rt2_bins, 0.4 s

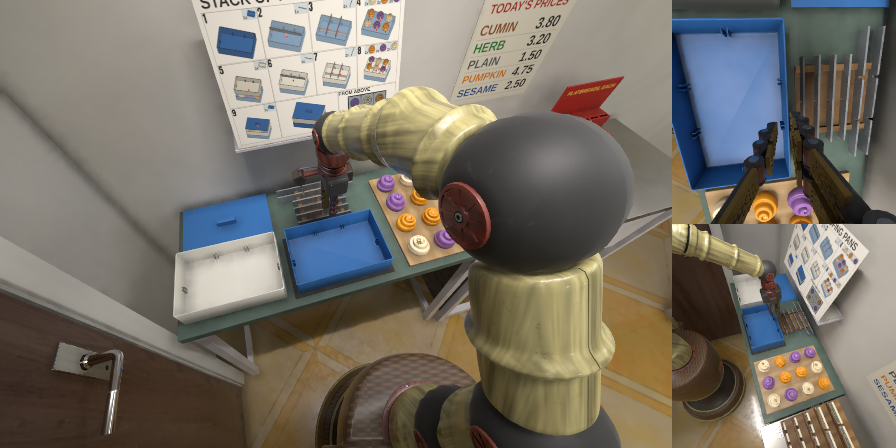R 549 188 143, 12 3 -99, 96 25 13, 16. Base. Camera 47 191 776, 57 -2 -82, -3 -100 0

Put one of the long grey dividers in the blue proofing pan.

0 208 154 106 141 79 127 230 128 128 128
